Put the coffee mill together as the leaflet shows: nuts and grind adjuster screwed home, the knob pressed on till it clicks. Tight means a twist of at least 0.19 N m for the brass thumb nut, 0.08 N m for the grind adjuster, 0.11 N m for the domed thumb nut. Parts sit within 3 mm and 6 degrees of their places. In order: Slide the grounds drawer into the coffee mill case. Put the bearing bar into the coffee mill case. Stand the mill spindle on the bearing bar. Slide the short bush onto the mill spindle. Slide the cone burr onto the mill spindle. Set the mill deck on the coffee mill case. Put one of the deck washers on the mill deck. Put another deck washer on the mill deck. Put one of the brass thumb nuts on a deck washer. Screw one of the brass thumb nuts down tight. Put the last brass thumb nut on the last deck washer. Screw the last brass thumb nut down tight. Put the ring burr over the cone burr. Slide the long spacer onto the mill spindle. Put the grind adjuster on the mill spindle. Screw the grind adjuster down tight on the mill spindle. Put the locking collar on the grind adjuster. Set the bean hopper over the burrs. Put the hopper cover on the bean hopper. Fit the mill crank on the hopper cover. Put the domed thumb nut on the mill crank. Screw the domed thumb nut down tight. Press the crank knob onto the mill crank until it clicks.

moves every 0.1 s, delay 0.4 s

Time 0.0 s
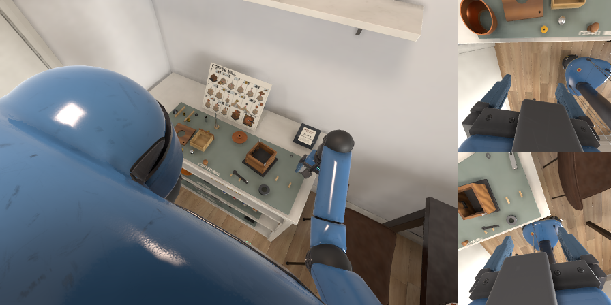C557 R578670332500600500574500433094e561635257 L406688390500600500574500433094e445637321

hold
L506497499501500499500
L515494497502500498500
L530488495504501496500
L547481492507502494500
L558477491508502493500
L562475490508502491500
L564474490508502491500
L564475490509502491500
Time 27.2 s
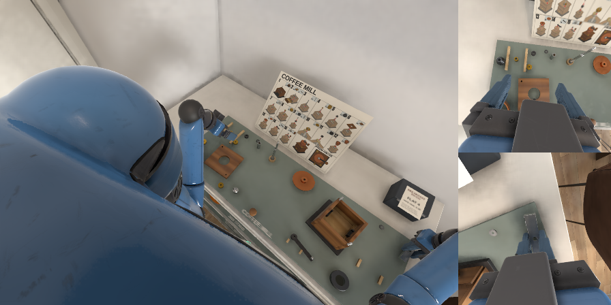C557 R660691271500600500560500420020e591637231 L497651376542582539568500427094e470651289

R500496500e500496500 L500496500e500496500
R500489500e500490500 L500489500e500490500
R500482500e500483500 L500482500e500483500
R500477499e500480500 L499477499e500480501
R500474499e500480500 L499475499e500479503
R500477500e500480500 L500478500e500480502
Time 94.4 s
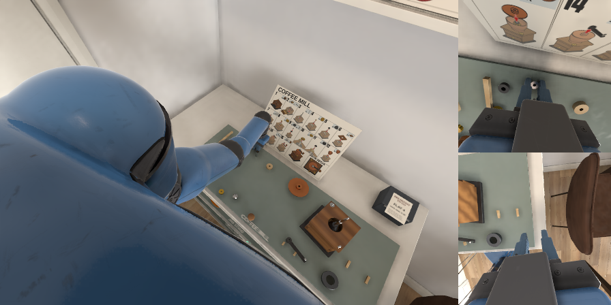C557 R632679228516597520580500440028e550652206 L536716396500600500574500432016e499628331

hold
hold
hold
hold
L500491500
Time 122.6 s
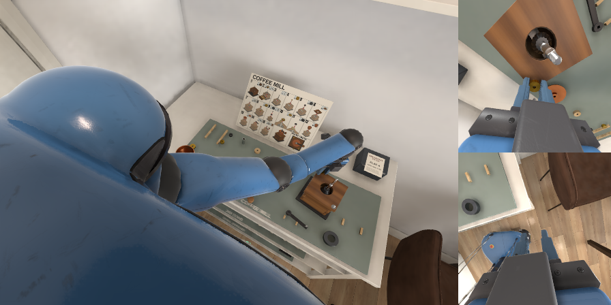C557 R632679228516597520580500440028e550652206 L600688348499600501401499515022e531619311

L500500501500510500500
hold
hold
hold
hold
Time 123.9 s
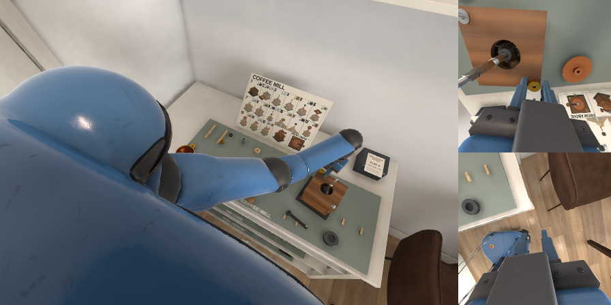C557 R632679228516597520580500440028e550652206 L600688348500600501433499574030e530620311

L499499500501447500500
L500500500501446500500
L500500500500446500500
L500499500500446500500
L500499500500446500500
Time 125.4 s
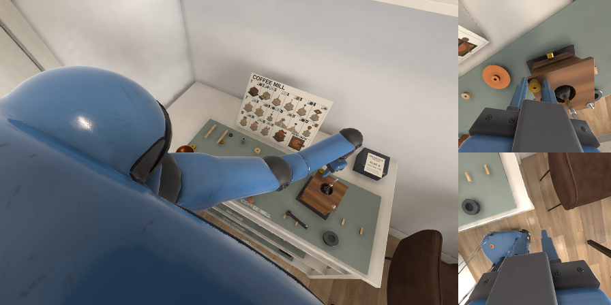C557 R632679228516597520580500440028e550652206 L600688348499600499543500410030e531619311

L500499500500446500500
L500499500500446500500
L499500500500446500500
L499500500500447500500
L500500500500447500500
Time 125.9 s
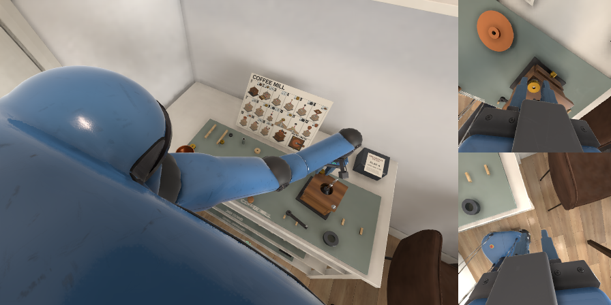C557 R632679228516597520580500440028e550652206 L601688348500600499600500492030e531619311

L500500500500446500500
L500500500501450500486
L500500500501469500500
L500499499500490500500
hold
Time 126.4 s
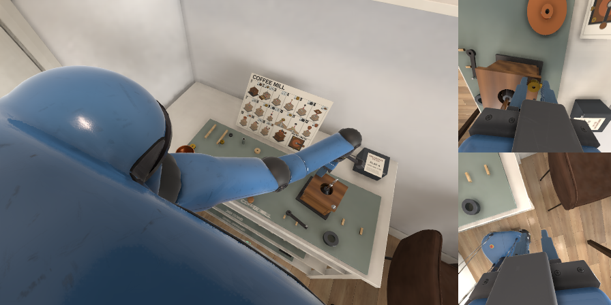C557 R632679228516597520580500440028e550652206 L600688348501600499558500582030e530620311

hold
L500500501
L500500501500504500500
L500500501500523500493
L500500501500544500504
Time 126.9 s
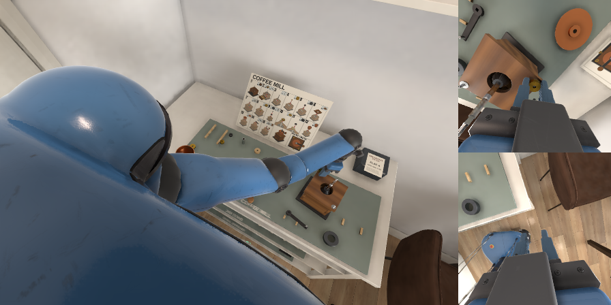C557 R632679228516597520580500440028e550652206 L600688348501600500513500599023e530620311

L500500501500552500500
L500500501500554500500
L500500501500554500500
L500500501500554500500
L500500501500555500500
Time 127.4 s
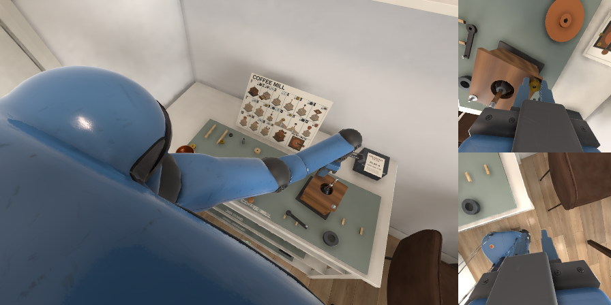C557 R632679228516597520580500440028e550652206 L601688348500600500555500583023e530620311

L500500501500555500500
L500500501499554500500
L500500501499554500500
L500500501500554500500
L500500501500555499500
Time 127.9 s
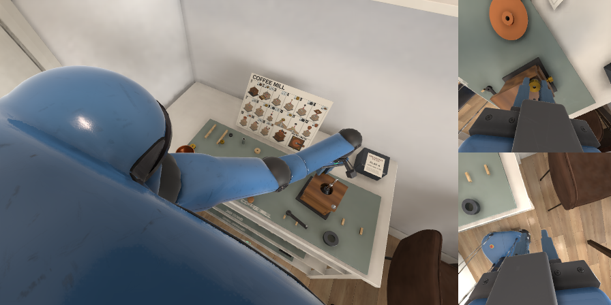C557 R632679228516597520580500440028e550652206 L600688348500600499600500495022e530620311

L501500501500554499500
L501500501500554500500
L500500501500554500500
L500500501500553500500
L500500501500554500500
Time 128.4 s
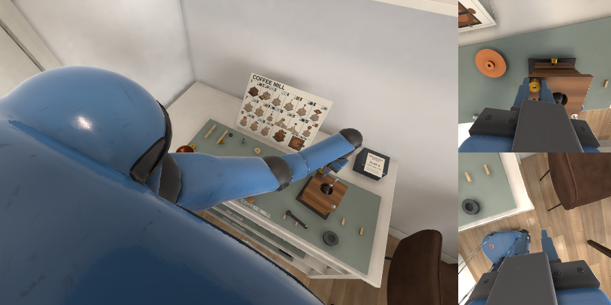C557 R632679228516597520580500440028e550652206 L600688348499600499545500411022e531619311

L500500501500554500500
L500500501500553500500
L500500501500554500500
L500500501500554500500
L500500501500554500500
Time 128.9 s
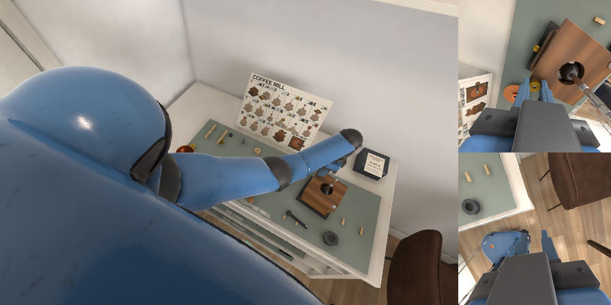C557 R632679228516597520580500440028e550652206 L600688348499600500446499416022e531619311

L500500501500554500500
L500500501500553500500
L500500501500554500500
L500500501500550500510
L500500501500531500508
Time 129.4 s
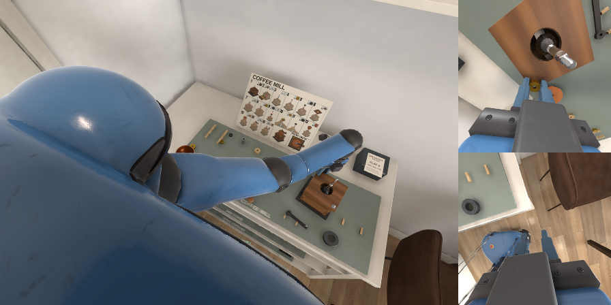C557 R632679228516597520580500440028e550652206 L600688348499600501400499494022e530620311

hold
hold
L500500500
hold
hold
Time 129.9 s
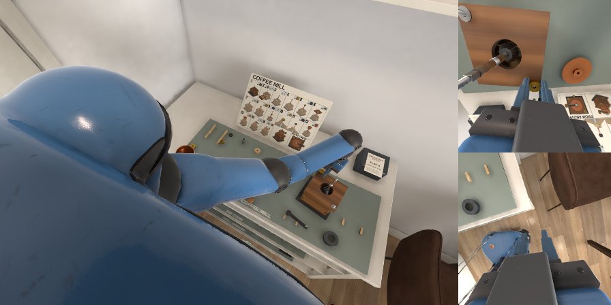C557 R632679228516597520580500440028e550652206 L600688348500600501433499574026e530620311

hold
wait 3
L499500500500477500500
L499500500500454500500
L500499500500447500500
L500499500500446500500
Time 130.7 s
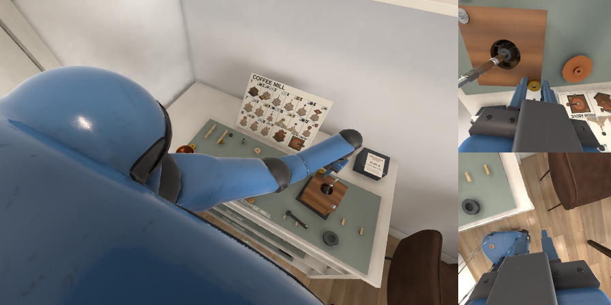C557 R632679228516597520580500440028e550652206 L601688348500600501433499574030e530620310

L500500499500446500500
L500500500500447500500
L500499500500447500500
L500499500500446500500
L500499500500446500500
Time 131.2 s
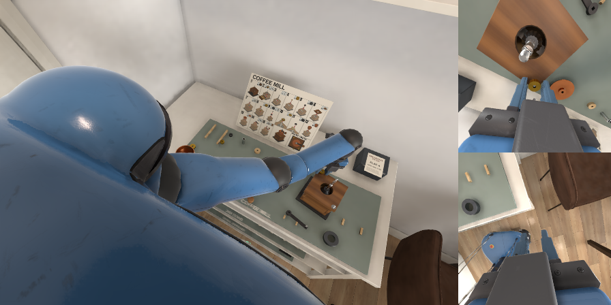C557 R632679228516597520580500440028e550652206 L600688348499600501400499496030e530619311

L500500500500446500500
L500500500500446500500
L500499500500446500500
L500499499500446500500
L500500499500446500500
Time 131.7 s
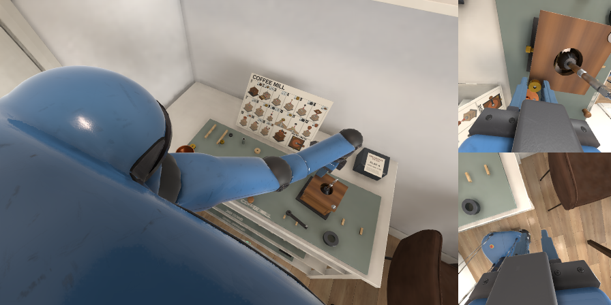C557 R632679228516597520580500440028e550652206 L600688348499600500453499412030e531619311

L500500500500447500500
L500500500500447500500
L500500500500446500500
L500500500500446500500
L500499500500446500500
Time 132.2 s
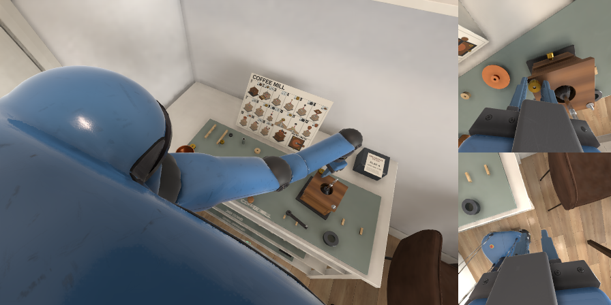C557 R632679228516597520580500440028e550652206 L600688348500600499552500415030e531619311

L500499500500446500500
L500500500500447500500
L500500500500447500500
L499500500500446500500
L499500500500446500500
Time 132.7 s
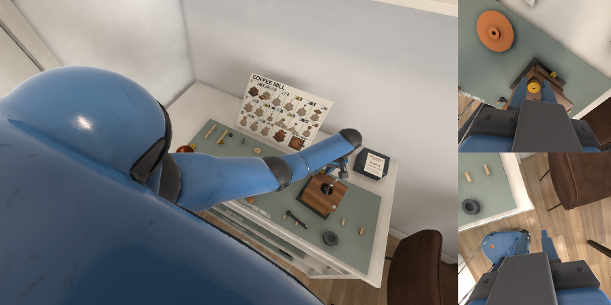C557 R632679228516597520580500440028e550652206 L601688348500600499600500502030e530619311

L500500500500446500500
L500500499500450500486
L500499499500470500500
L500499500500490500500
L500500500
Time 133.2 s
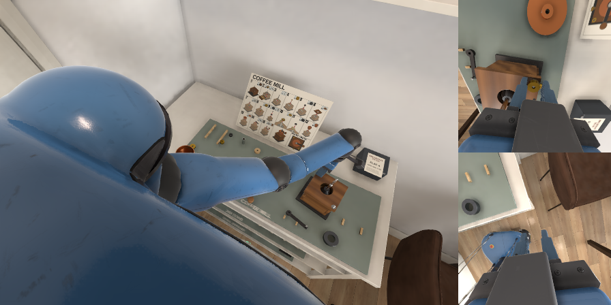C557 R632679228516597520580500440028e550652206 L600688348501600500549500587030e530620311

hold
hold
L500500501501504500493
L500500501501523500504
L500500501500544500500
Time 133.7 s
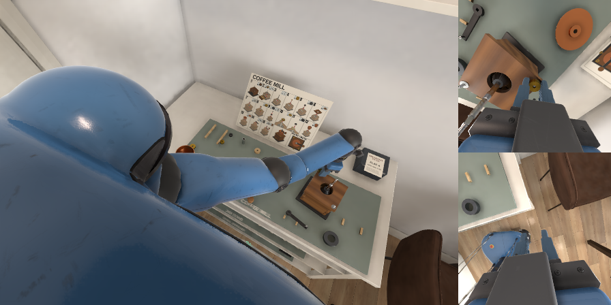C557 R632679228516597520580500440028e550652206 L601688348501600500513500599023e530620311

L500500501500553500500
L500500501500554500500
L500500501500554500500
L500500501500554500500
L500500501500554500500
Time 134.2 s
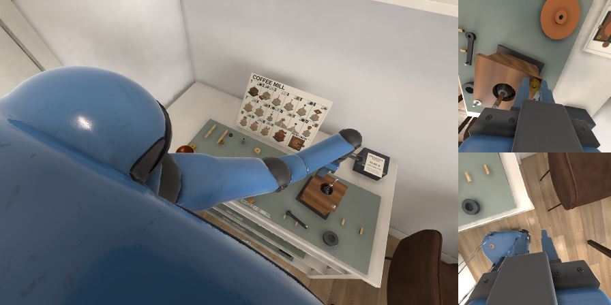C557 R632679228516597520580500440028e550652206 L601688348500600500564500577023e530620311

L500500501500554500500
L500500501499554500500
L500500501499554500500
L500500501500554499500
L500500501500554499500
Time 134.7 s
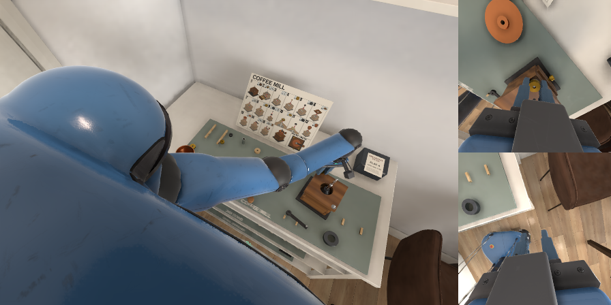C557 R632679228516597520580500440028e550652206 L600688348500600500599500484022e530619311

L500500501500554500500
L500500501500554500500
L500500501500553500500
L500500501500553500500
L500500501500554500500
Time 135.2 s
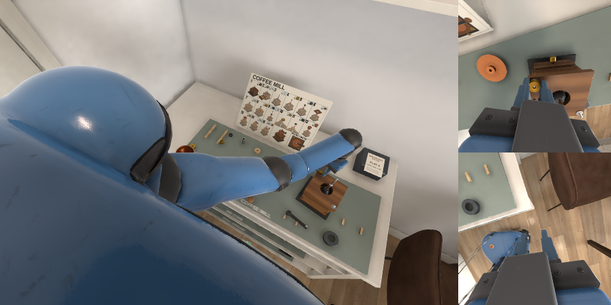C557 R632679228516597520580500440028e550652206 L600688348499600499545500411022e531619311

L500500501500554500500
L500500501500554500500
L500500501500554500500
L500500501500554500500
L500500501500554500500
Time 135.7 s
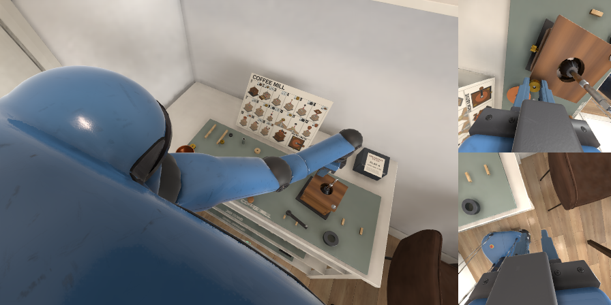C557 R632679228516597520580500440028e550652206 L600688348499600500438500422022e531619311

L500500501500554500500
L500500501500553500500
L500500501500553500500
L500500501500550500510
L500500501500531500508
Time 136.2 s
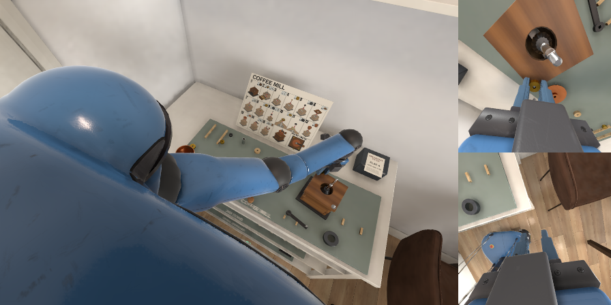C557 R632679228516597520580500440028e550652206 L600688348500600501401500515022e530620311

L500500501500510500500
hold
hold
L500500500500500500500
hold
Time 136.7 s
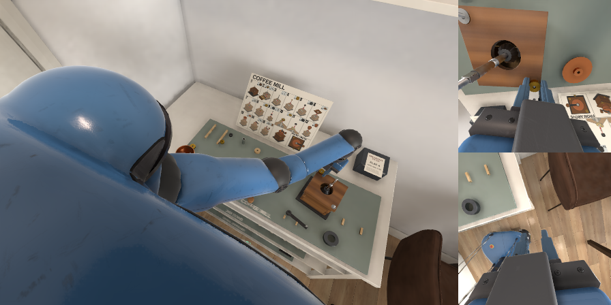C557 R632679228516597520580500440028e550652206 L600688348500600501433499574026e530620311

hold
hold
hold
L499500499
hold
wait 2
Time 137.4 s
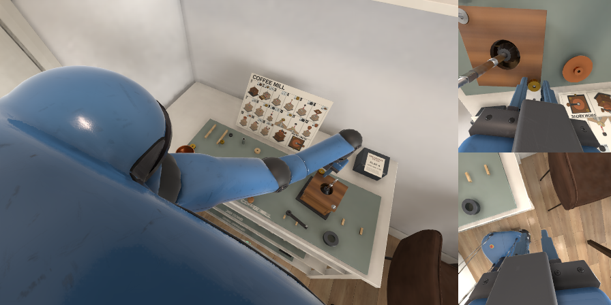C557 R632679228516597520580500440028e550652206 L600688348500600501433499574030e530620311

L500500500500477500500
L500500500500454500500
L500499500500447500500
L500499500500446500500
L500500500500446500500
L500500499500446500500
